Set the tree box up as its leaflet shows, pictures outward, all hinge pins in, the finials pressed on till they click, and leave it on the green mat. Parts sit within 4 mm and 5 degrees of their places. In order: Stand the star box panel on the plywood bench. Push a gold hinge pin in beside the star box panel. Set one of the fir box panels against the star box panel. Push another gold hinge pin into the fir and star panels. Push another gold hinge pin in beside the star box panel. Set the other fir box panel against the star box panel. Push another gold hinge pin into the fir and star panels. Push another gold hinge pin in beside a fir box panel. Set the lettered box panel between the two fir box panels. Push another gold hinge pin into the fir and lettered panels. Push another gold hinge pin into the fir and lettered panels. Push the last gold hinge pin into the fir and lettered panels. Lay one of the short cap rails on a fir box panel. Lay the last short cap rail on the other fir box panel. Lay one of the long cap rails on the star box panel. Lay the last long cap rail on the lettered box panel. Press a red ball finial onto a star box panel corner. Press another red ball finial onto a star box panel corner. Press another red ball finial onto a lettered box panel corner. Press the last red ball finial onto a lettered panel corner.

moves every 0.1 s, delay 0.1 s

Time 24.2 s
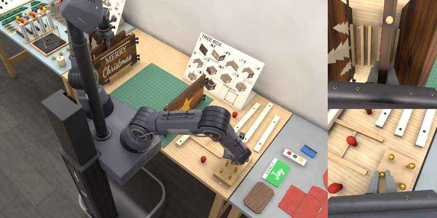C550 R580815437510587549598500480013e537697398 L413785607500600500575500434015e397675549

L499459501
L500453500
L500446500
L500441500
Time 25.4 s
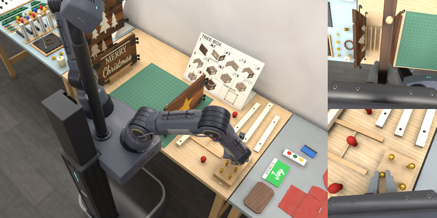C550 R580815437510587549598500480013e537697398 L414718606499600499577500436015e390667533

L526473490501474500500
L527488490500472500500
L527495490500471499500
L527497490500471500500
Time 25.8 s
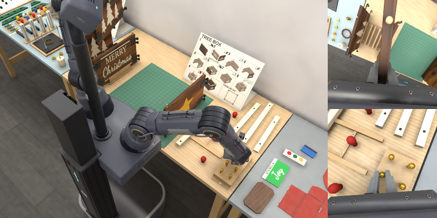C550 R580815437510587549598500480013e537697398 L426706602500600500597500474015e394667533

L527498489500472500500
L528499489500471500500
L528498489501471500500
L527498489500472500500
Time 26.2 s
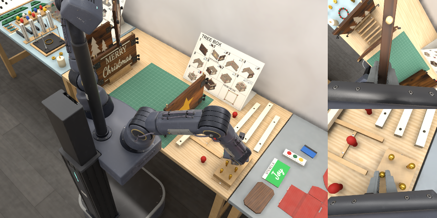C550 R580815437510587549598500480013e537697398 L437706598500600500599500512015e397666533

L528499489500471499500
R499497500 L530501488500471499500
R499488500 L537508486500472500500
R499478500 L542517484500475500500
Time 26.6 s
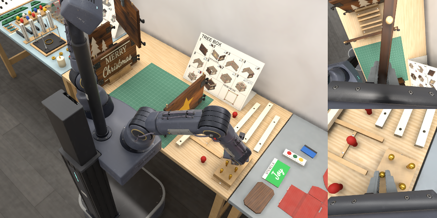C550 R580815437510587549598500480013e536695399 L451707593500600500582500557015e404666533

R499469500 L545528483500482500500
R499464502500499500500 L544534483500489500500
R496461515500492500500 L542539484
R493462532500485500500 L541541485
